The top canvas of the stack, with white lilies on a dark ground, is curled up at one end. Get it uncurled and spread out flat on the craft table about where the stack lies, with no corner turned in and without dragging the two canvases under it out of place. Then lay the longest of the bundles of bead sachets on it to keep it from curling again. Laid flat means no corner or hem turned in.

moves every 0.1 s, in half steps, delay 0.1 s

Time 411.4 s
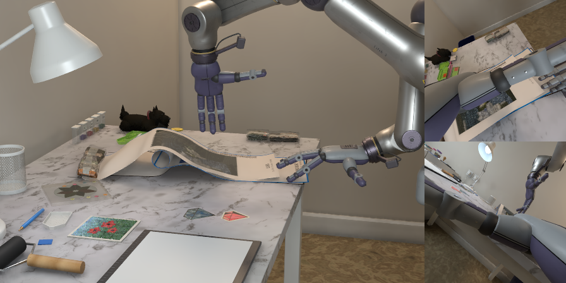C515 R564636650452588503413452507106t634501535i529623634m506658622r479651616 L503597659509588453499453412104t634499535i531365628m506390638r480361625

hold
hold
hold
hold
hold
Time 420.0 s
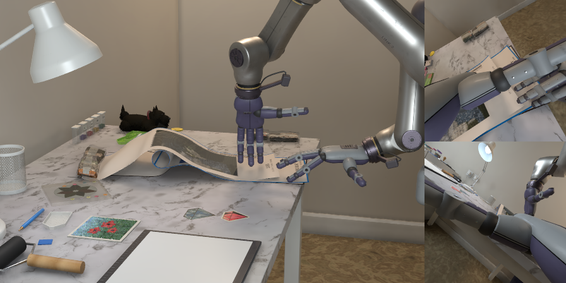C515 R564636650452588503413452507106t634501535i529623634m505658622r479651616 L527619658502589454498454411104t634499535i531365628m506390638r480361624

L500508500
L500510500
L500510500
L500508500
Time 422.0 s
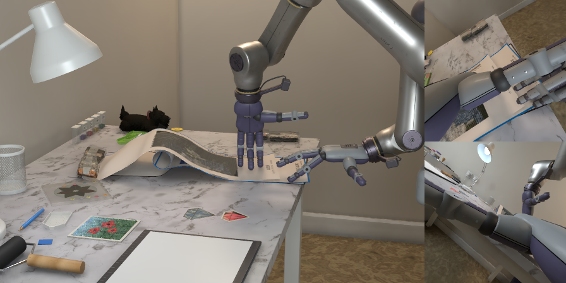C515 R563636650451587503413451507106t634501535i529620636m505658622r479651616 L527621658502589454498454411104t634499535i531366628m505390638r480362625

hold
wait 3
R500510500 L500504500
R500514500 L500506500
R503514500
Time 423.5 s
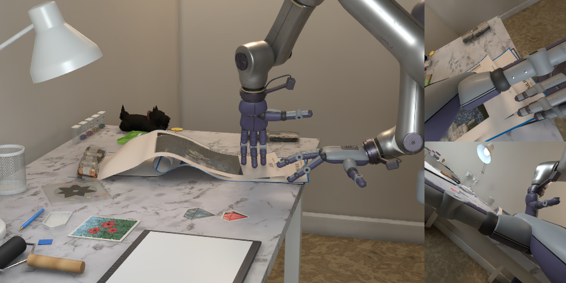C515 R563636650450586503414450507106t634501535i529621635m506658622r479651616 L531621664504589455502455411104t634499535i530366628m506390638r480362625

L538504508
L538504505497498497500
L537504504
L524504501
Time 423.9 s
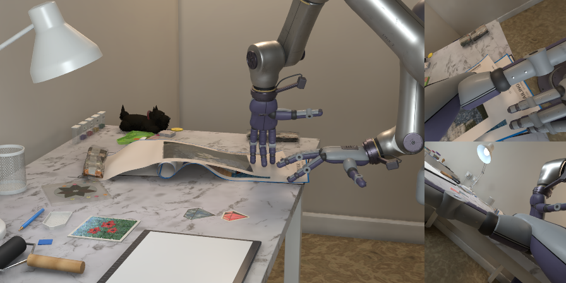C515 R563636650450586502414450507106t634501535i529621635m505658622r479651616 L538621666505589455505454411104t634499535i531366628m505390638r480361624

hold
hold
hold
hold
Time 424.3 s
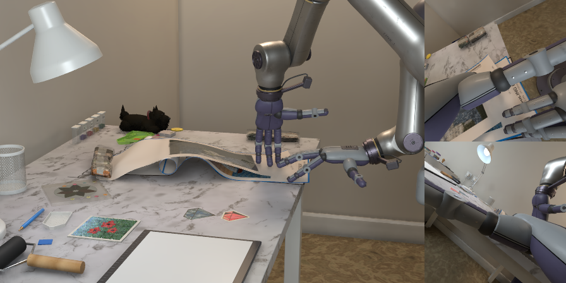C515 R563636650450586502414450507106t634501535i529621635m506658622r479651616 L540621666505589455505454411104t634499535i531366628m505390638r480361624

hold
hold
hold
hold
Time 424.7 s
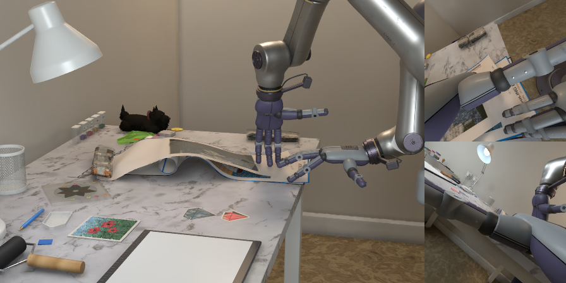C515 R563636650450586502414450507106t634501535i529621635m506658622r479651616 L540621666505589455505454411104t634499535i531366628m506390638r480361624

hold
hold
hold
hold
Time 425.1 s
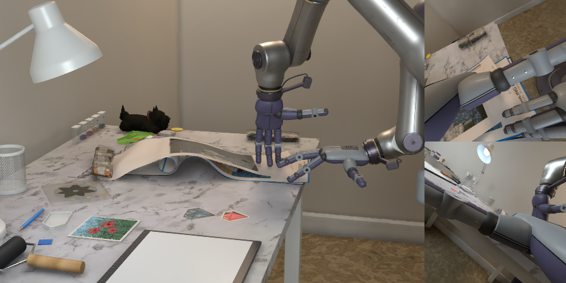C515 R563636650450586502414450507106t634501535i529621635m506658622r479651616 L540621666505589455505454411104t634499535i531366628m506390638r480361624

hold
hold
hold
hold
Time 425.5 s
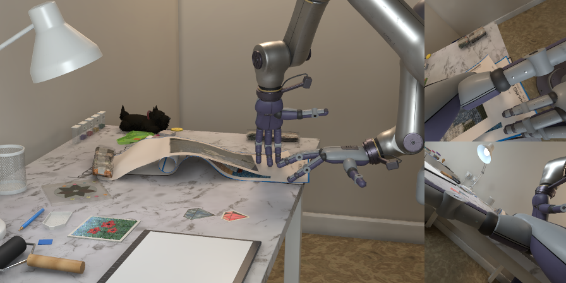C515 R563636650450586502414450507106t634501535i529621635m505658622r479651616 L540621666505589455505454411104t634499535i531366628m506390638r480361624

hold
hold
hold
hold
hold
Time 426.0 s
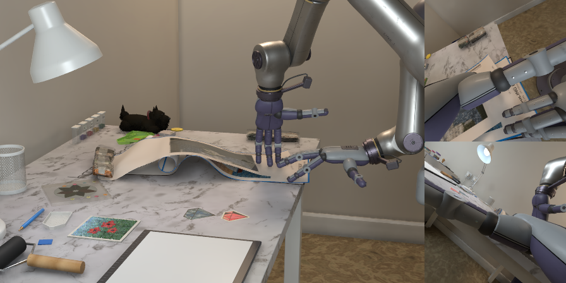C515 R563636650450586502414450507106t634501535i529621635m506658622r479651616 L540621666505589455505454411104t634499535i531366628m505390638r480361624

hold
hold
hold
hold
hold
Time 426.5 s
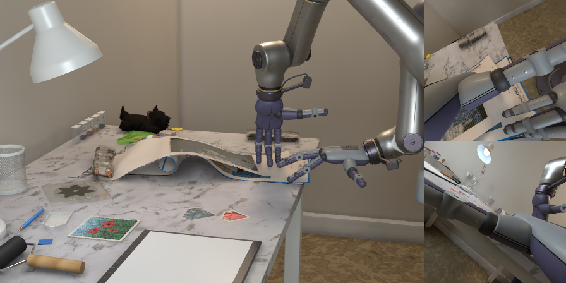C515 R563636650450586502414450507106t634501535i529621635m506658622r479651616 L540621666505589455505454411104t634499535i531366628m505390638r480361624

hold
hold
hold
hold
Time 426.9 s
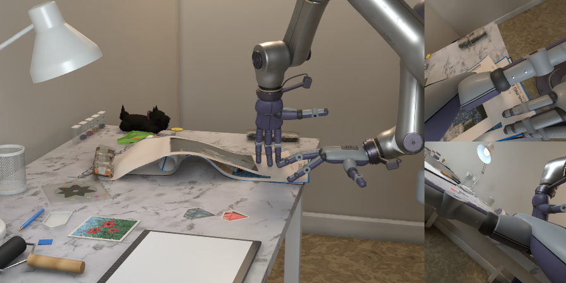C515 R563636650450586502414450507106t634501535i529621635m506658622r479651616 L540621666505589455505454411104t634499535i531366628m506390638r480361624

hold
L502504499497500500500
hold
hold
hold
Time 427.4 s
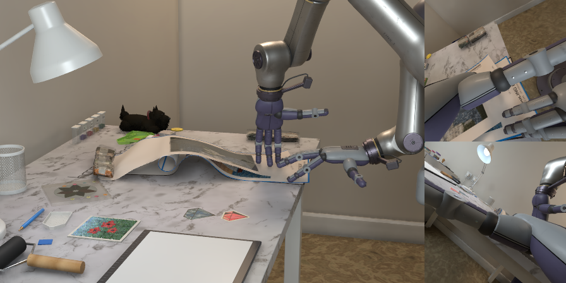C515 R563636650450586502414450507106t634501535i529621635m505658622r479651616 L540621666505589455505454411104t634499535i531366628m505390638r480361624

hold
hold
hold
hold
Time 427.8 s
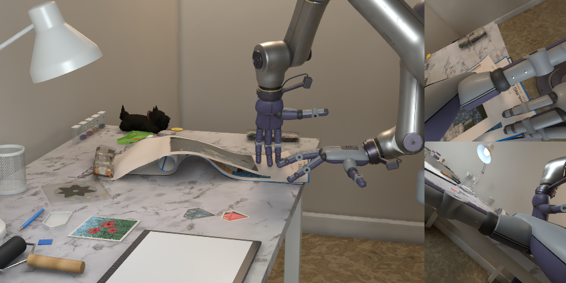C515 R563636650450586502414450507106t634501535i529621635m506658622r479651616 L540621666505589455505454411104t634499535i531366628m505390638r480361624

hold
hold
hold
hold
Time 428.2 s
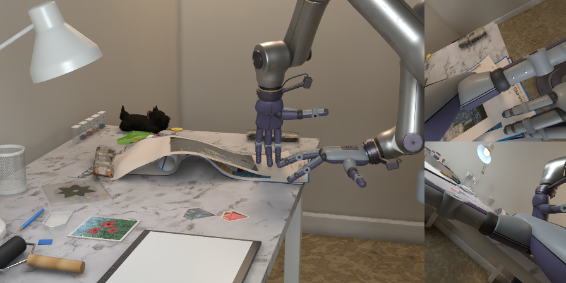C515 R563636650450586502414450507106t634501535i529621635m505658622r479651616 L540621666505589455505454411104t634499535i531366628m505390638r480361624

hold
hold
hold
hold
hold
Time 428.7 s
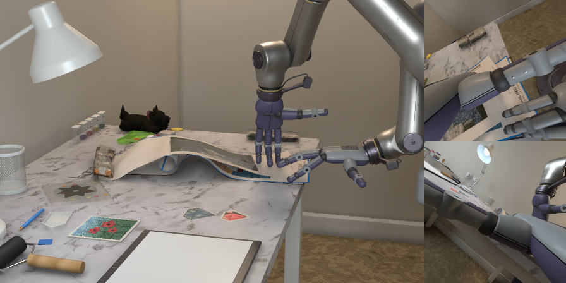C515 R563636650450586502414450507106t634501535i529621635m506658622r479651616 L540621666505589455505454411104t634499535i531366628m505390638r480361624

hold
hold
hold
hold
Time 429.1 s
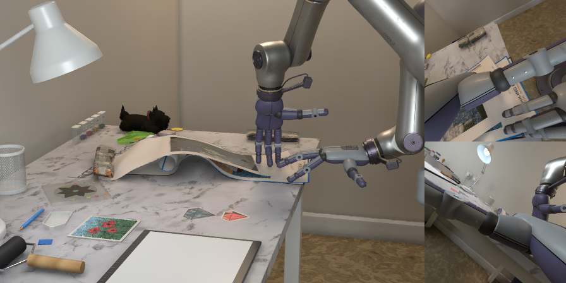C515 R563636650450586502414450507106t634501535i529621635m505658622r479651616 L540621666505589455505454411104t634499535i531366628m505390638r480361624

hold
hold
hold
hold
hold
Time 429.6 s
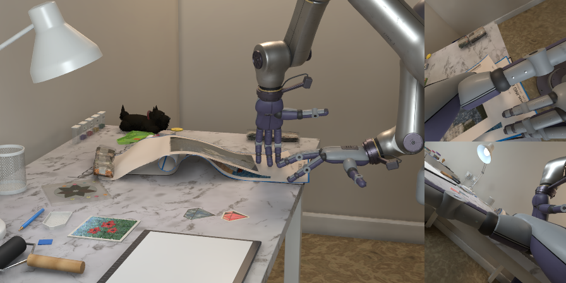C515 R563636650450586502414450507106t634501535i529621635m506658622r479651616 L540621666505589455505454411104t634499535i531366628m505390638r480361624

hold
hold
hold
hold
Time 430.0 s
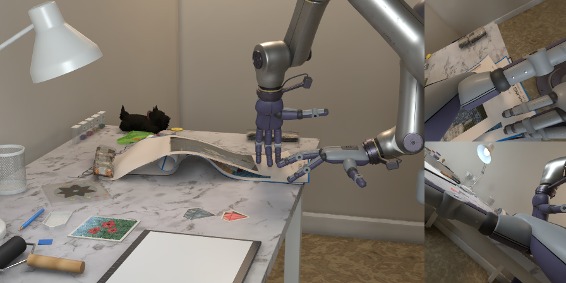C515 R563636650450586502414450507106t634501535i529621635m506658622r479651616 L540621666505589455505454411104t634499535i531366628m505390638r480361624

hold
hold
hold
hold
hold
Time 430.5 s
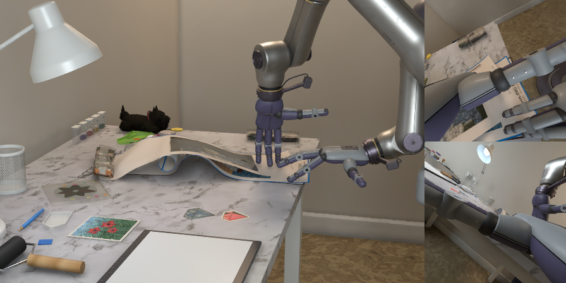C515 R563636650450586502414450507106t634501535i529621635m505658622r479651616 L540621666505589455505454411104t634499535i531366628m505390638r480361624

hold
hold
hold
hold
hold
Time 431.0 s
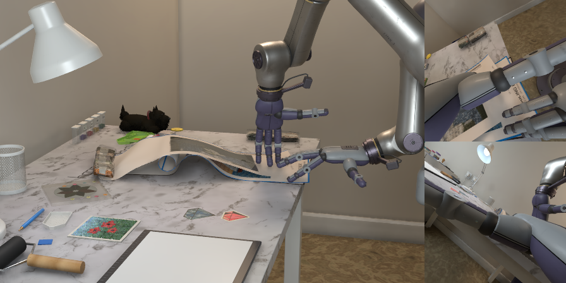C515 R563636650450586502414450507106t634501535i529621635m506658622r479651616 L540621666505589455505454411104t634499535i531366628m505390638r480361624

hold
Rm500492506
Rm500486510
Rm500486510
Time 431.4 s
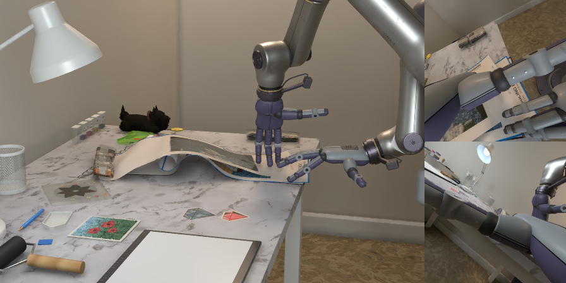C515 R563636650450586502414450507106t634501535i529621635m505654625r479651616 L540621666505589455505454411104t634499535i531366628m505390638r480361624

Rm500485509
Rm500488506
hold
Rm500494502
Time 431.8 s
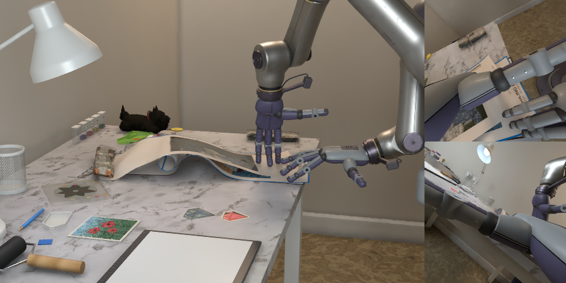C515 R563636650450586502414450507106t634501535i529621635m506636636r479651616 L540621666505589455505454411104t634499535i531366628m506390638r480361624

Rm500495501
Rm500495501
Rm500495501
Rm500495501
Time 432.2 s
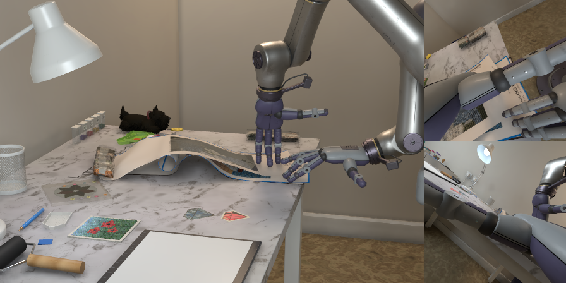C515 R563636650450586502414450507106t634501535i529621635m506630638r479651616 L540621666505589455505454411104t634499535i531366628m505390638r480361624

Rm500495501
Rm500495500
Rm500495501
Rm500494501
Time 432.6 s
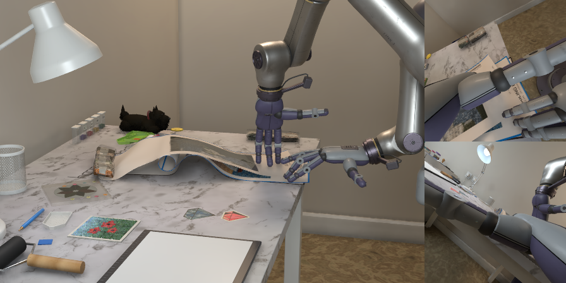C515 R563636650450586503414450507106t634501535i529621635m505627637r479651616 L540621666505589455505454411104t634499535i531366628m506390638r480361624

Rm500493501
hold
Rm500493501
Rm500492501
hold
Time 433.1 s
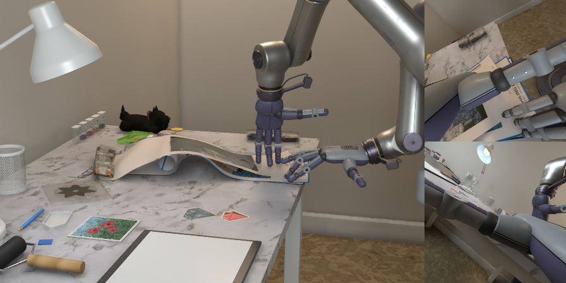C515 R563636650449586503414449507106t634501535i529621635m505626637r479651616 L540621666505589455505454411104t634499535i531366628m506390638r480361624

Rm500492501
Rm500491501
hold
hold
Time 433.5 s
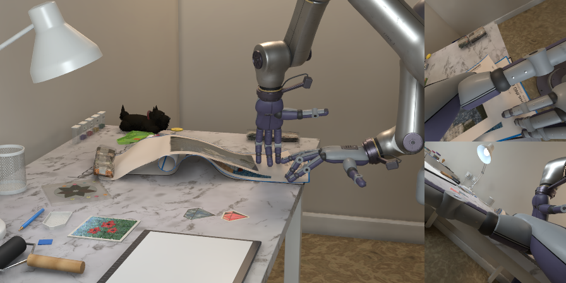C515 R563636650449586503414449507104t634501535i529620635m506624636r479651616 L540621666505589455505454411104t634499535i531366628m506390638r480361624

hold
hold
hold
hold
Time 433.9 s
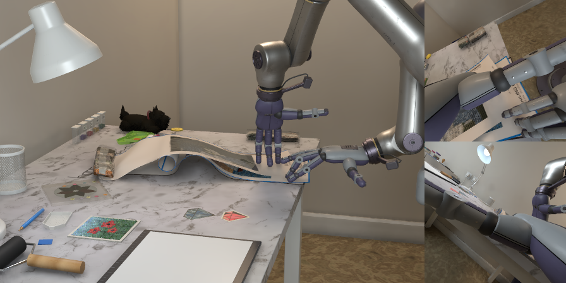C515 R563636650449586503414449507104t634501535i529620635m506624636r479651616 L540621666505589455505454411104t634499535i531366628m505390638r480361624

hold
hold
hold
hold
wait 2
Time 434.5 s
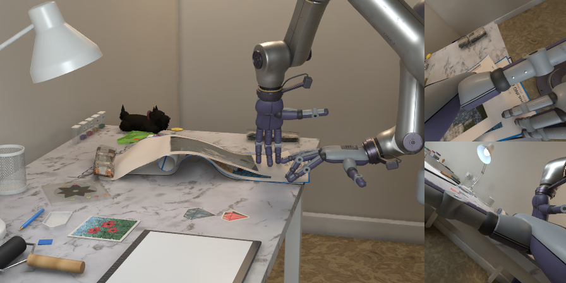C515 R563636650449586503414449507104t634501535i529620635m505624636r479651616 L540621666505589455505454411104t634499535i531366628m506390638r480361624

hold
hold
hold
hold
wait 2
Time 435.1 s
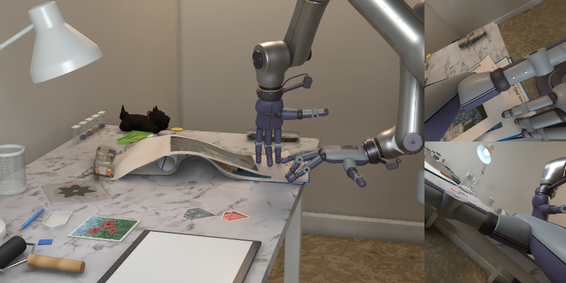C515 R563636650449586503414449507104t634501535i529620635m505624636r479651616 L540621666505589455505454411104t634499535i531366628m506390638r480361624

hold
hold
hold
hold
hold
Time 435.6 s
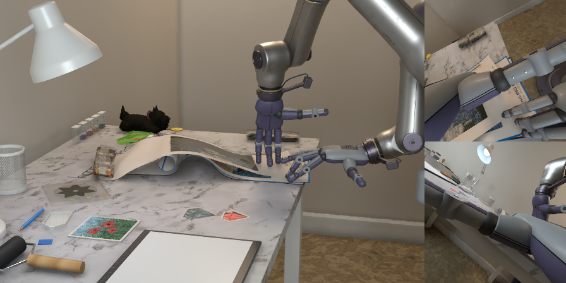C515 R563636650449586503414449507104t634501535i529620635m505624636r479651616 L540621666505589455505454411104t634499535i531366628m505390638r480361624

hold
hold
hold
hold
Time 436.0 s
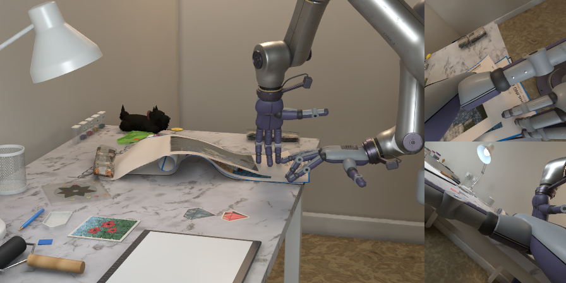C515 R563636650449586503414449507104t634501535i529620635m505624636r479651616 L540621666505589455505454411104t634499535i531366628m506390638r480361624

hold
hold
hold
hold
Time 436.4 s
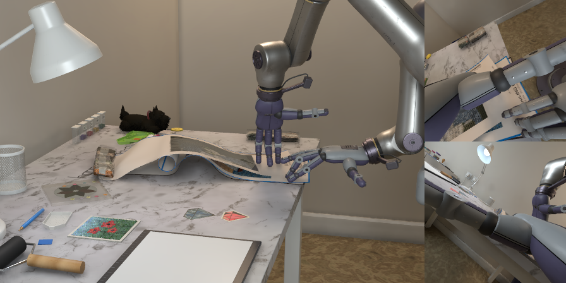C515 R563636650449586503414449507104t634501535i529620635m505624636r479651616 L540621666505589455505454411104t634499535i531366628m506390638r480361624

hold
hold
hold
hold
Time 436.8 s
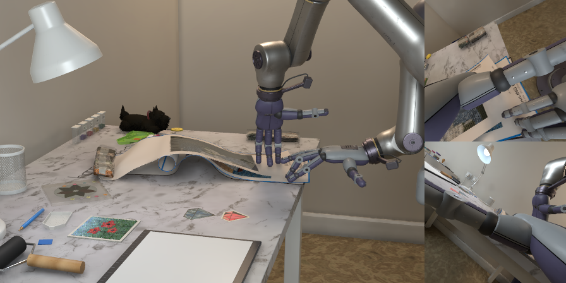C515 R563636650449586503414449507104t634501535i529620635m505624636r479651616 L540621666505589455505454411104t634499535i531366628m506390638r480361624

hold
hold
hold
hold
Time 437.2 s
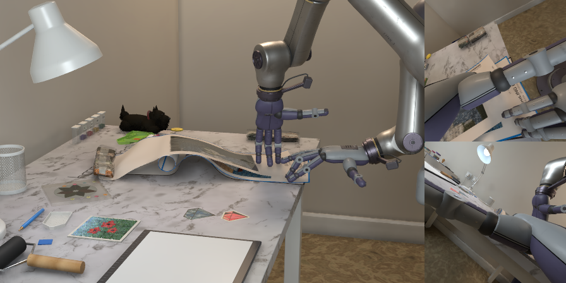C515 R563636650449586503414449507104t634501535i529620635m506624636r479651616 L540621666505589455505454411104t634499535i531366628m506390638r480361624

hold
hold
hold
hold
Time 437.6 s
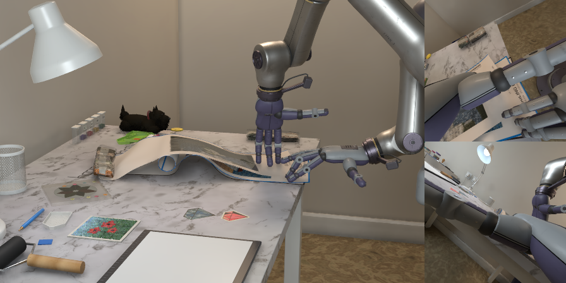C515 R563636650449586503414449507104t634501535i529620635m506624636r479651616 L540621666505589455505454411104t634499535i531366628m506390638r480361624

hold
hold
hold
hold
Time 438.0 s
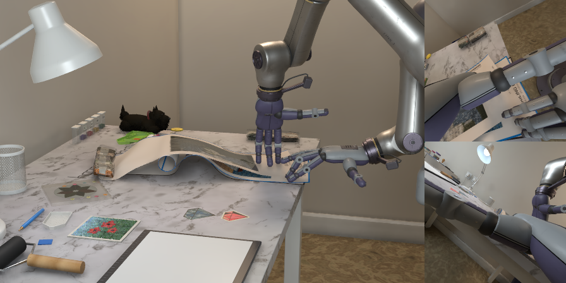C515 R563636650449586503414449507104t634501535i529620635m505624636r479651616 L540621666505589455505454411104t634499535i531366628m505390638r480361624

hold
hold
hold
hold
hold
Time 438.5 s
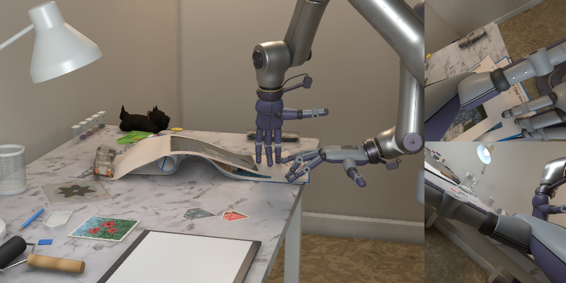C515 R563636650449586503414449507104t634501535i529620635m506624636r479651616 L540621666505589455505454411104t634499535i531366628m505390638r480361624

hold
hold
hold
hold
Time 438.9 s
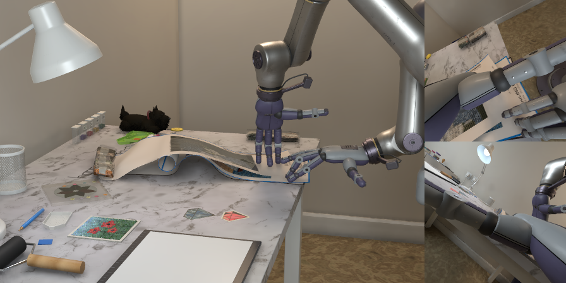C515 R563636650449586503414449507104t634501535i529620635m505624636r479651616 L540621666505589455505454411104t634499535i531366628m506390638r480361624

L513504500
L523506499
L528506500
L529504497
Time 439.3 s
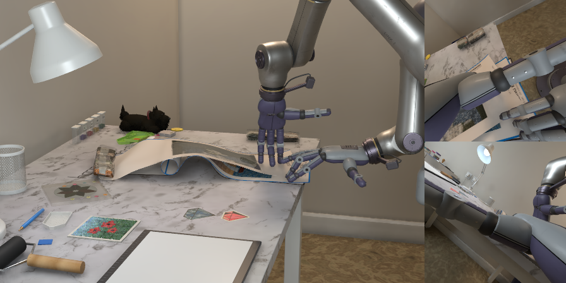C515 R563636650449586503414449507104t634501535i529620635m506623636r479651616 L543621666505589455505455411104t634499535i531366628m505390638r480361624

L530504499
L528506500
L526506500
L527506498
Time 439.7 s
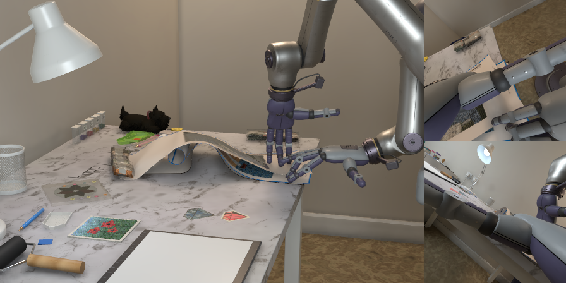C515 R563636650449586503414449507104t634501535i529620635m505622636r479651616 L548621666505589455505455411104t634499535i531366628m506390638r480361624

L530506499
L530506499
L527506498
L527506498
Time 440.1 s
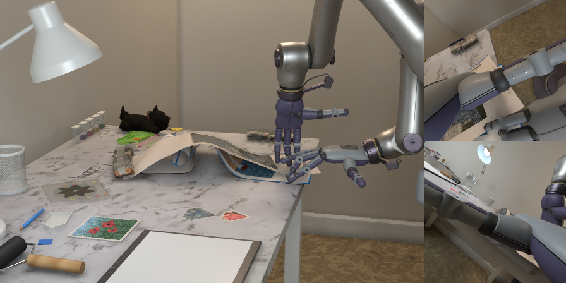C515 R563636650449586503414449507103t634501535i529620635m506622636r479651616 L554621667505589455505455411104t634499535i531366628m506390638r480361624

L519506498
hold
hold
hold
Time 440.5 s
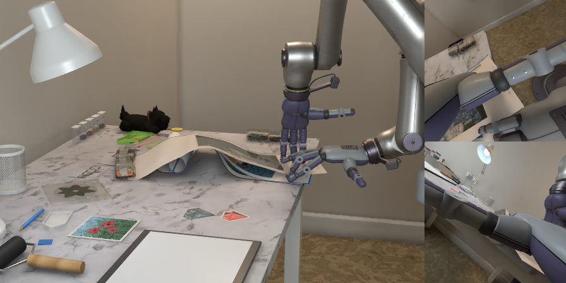C515 R563636650449586503414449507103t634501535i529620635m506622636r479651616 L556621667505589455505455411104t634499535i531366628m506390638r480361624

hold
hold
hold
L503506497496500498500
L507506502496496498500
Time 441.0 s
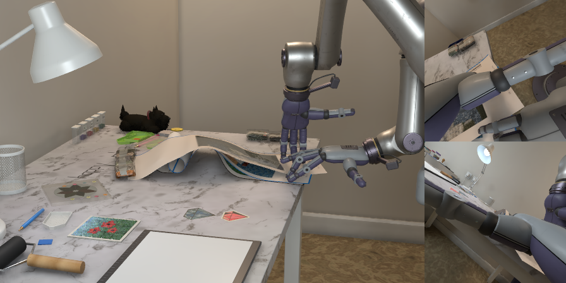C515 R563636650449586503414449507103t634501535i529620635m506622636r479651616 L556621667505589455505455411104t634499535i531366628m505390638r480361624

L511506507496490498500
L514504507496488498500
L514506507497486500500
L512506508497486500500
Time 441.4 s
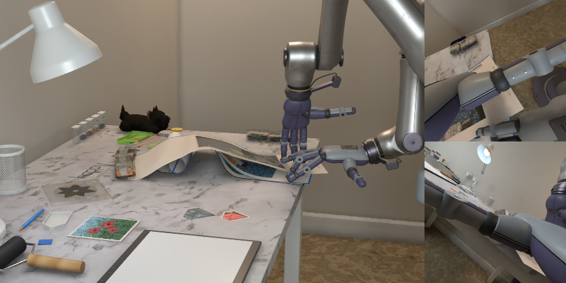C515 R563636650449586503414449507103t634501535i529620635m505622636r479651616 L558621668509589455512454412104t634499535i530367629m505390638r480361624

L512504508497486497500
L512506508497486497500
L512506508497488500500
L512506508497488500500
